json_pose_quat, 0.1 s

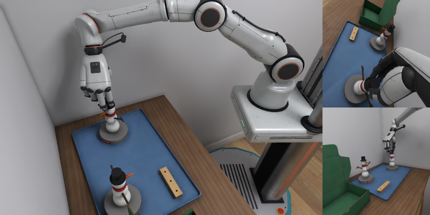R 741 34 216, 1 -18 -98, -14 97 -18, 24, tips 21 43 176, 33 88 178, 8 88 178, -14 57 86, -30 57 77. Base. Camera 544 743 814, -2 -74 -67, -100 2 1
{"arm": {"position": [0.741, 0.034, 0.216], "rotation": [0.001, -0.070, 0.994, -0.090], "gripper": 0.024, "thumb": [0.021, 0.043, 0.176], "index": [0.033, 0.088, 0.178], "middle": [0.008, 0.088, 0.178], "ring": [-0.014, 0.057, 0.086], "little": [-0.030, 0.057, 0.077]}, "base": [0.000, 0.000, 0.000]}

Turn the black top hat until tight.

{"arm": {"position": [0.740, 0.033, 0.216], "rotation": [-0.013, 0.126, 0.988, -0.089], "gripper": 0.009, "thumb": [0.023, 0.057, 0.173], "index": [0.032, 0.083, 0.176], "middle": [0.008, 0.083, 0.176], "ring": [-0.014, 0.058, 0.082], "little": [-0.030, 0.058, 0.075]}}
